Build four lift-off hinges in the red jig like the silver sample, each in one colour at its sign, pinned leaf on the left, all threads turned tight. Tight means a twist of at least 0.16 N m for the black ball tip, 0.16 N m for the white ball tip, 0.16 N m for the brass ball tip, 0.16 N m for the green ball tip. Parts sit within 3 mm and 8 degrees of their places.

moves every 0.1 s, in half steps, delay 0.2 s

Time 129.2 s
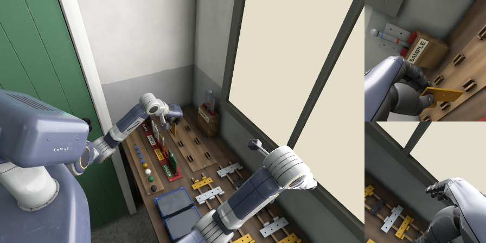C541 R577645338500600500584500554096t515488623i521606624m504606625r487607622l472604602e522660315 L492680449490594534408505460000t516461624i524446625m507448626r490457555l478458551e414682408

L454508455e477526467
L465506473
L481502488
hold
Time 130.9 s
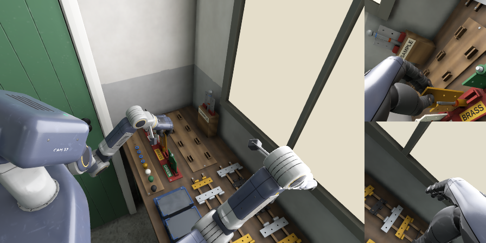C541 R577645338500600500584500554096t515488623i521606624m504606625r487607622l472604602e522660315 L482682436490594533408505460000t516461624i524446625m507448626r490457555l478458551e409689399

L500512500
L500516497
L500518497
L500518497
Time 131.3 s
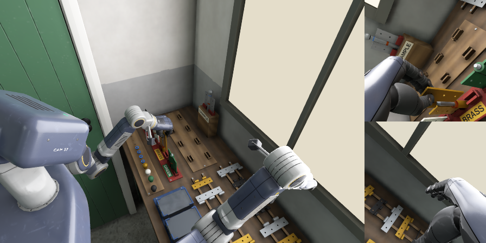C541 R577645338500600500584500554096t515488623i521606624m504606625r487607622l472604602e522660315 L482685437493594533406506465000t516461624i524446625m507448626r490457555l478458551e407690396

L498516499
L497512498
hold
hold
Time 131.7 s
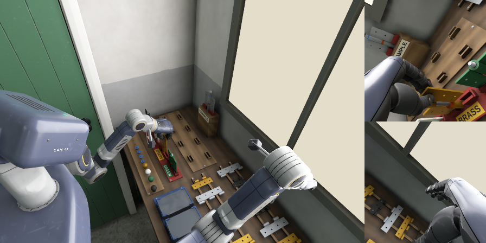C541 R577645338500600500584500554096t515488623i521606624m504606625r487607622l472604602e522660315 L482689437493594533406506465000t516461624i524446625m507448626r490457555l478458551e407693392

L500498497
hold
hold
L498504496
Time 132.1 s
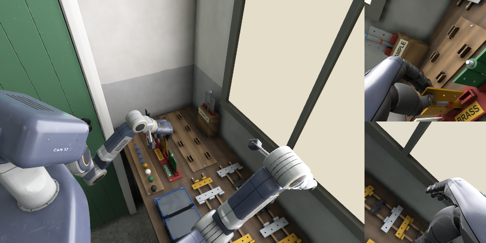C541 R577645338500600500584500554096t515488623i521606624m504606625r487607622l472604602e522660315 L482690437493594533406506465000t516461624i524446625m507448626r490457555l478458551e407693392

L498512496503500500500
L498520496504500501500
L500526497504500501500
L500530497
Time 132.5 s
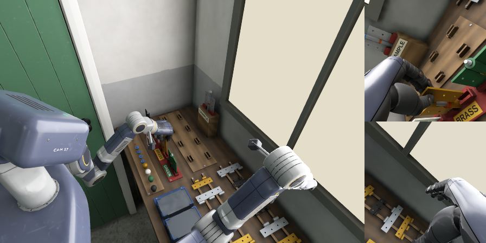C541 R577645338500600500584500554096t515488623i521606624m504606625r487607622l472604602e522660315 L482692437493593535406506465000t516461624i524446625m507448626r490457555l478458551e407694389

L500528497
L498522496
L497518498t500486495i499506497m499508496
Lt500495498i500502499m499503498
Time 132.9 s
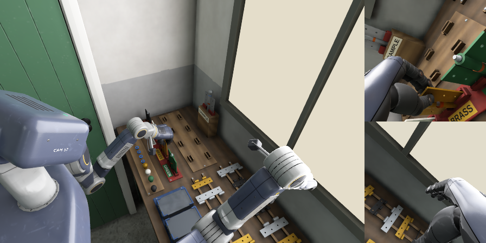C541 R577645338500600500584500554096t515488623i521606624m504606625r487607622l472604602e522660315 L482699437493593536407506465000t516461624i524446625m507448626r490457555l478458551e406697382

L500500497t500501500i500499500m500499500
Lt500502500i500498500m500498500
Lt500503500i500497500m500497500
Lt500504500i500496500m500496500
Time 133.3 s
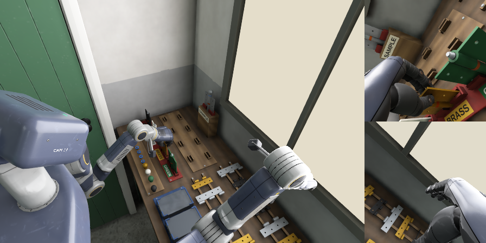C541 R577645338500600500584500554096t515488623i521606624m504606625r487607622l472604602e522660315 L482700437493593536407506465002t516463624i524445625m507446626r490457555l478458551e406698381

Lt500508500i500491500m500490500r500502504l500501504
Lt500506500l500501503
Lm500494499r500502507l501502505
Lr500500504l500500503
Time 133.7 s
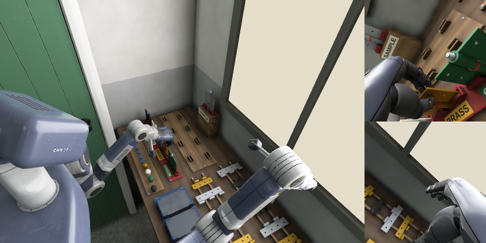C541 R577645338500600500584500554096t515488623i521606624m504606625r487607622l472604602e522660315 L482700437493593536407506465015t515469624i524438625m507439626r490458558l478459553e406698381

Lr500500502l500500503
Lr500500502l500500503
Ll500500502
Lr500500502
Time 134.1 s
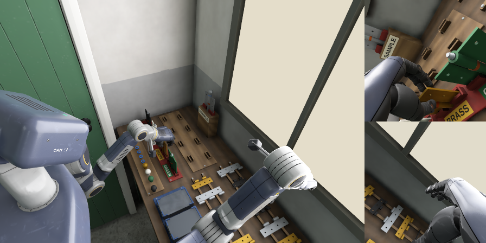C541 R577645338500600500584500554096t515488623i521606624m504606625r487607622l472604602e522660315 L482700437493593536407506465021t515471624i524435625m507435625r490459563l478460558e406698381

Lr500500502l501500501
hold
L498486499r500501501
L498470499l500501501
L498446499e500474560
L500432497
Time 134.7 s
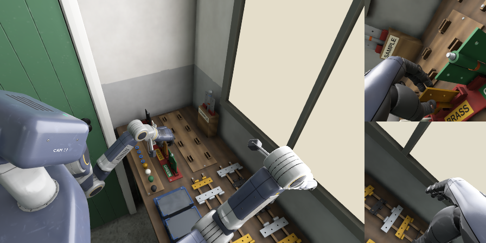C541 R577645338500600500584500554096t515488623i521606624m504606625r487607622l472604602e522660315 L482698437493593536407506465021t515471624i524435625m507435625r490460566l479460559e407697383

L500440497
L500460497
L500478497
hold
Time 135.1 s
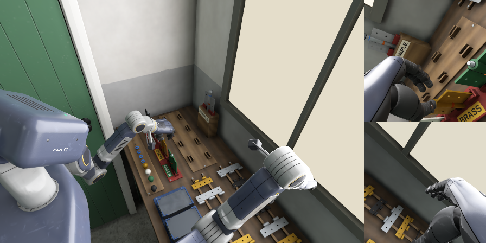C541 R577645338500600500584500554096t515488623i521606624m504606625r487607622l472604602e522660315 L483686437493593536407506465021t515471624i524435625m507435625r490460566l478461560e407691395

hold
hold
B496499500
B484496500
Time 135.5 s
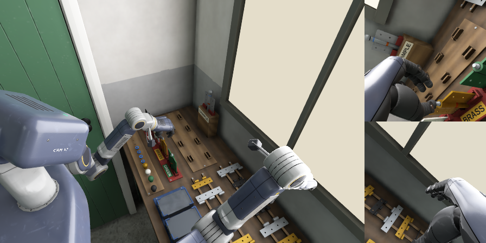C541 R577645338500600500584500554096t515488623i521606624m504606625r487607622l472604602e522660315 L483685437493593536407506465021t515471624i524435625m507435625r490460566l478461560e408690396

L495498496 B470492500
B462490500
B465491500
B478495500
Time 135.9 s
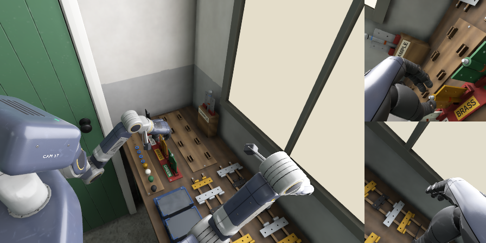C541 R570645331500600500584500554096t515488623i521606624m504606625r487607622l472604602e514660307 L475685429493593536407506465021t515471624i524435625m507435625r490460566l478461560e400691388

hold
hold
L512508511
hold
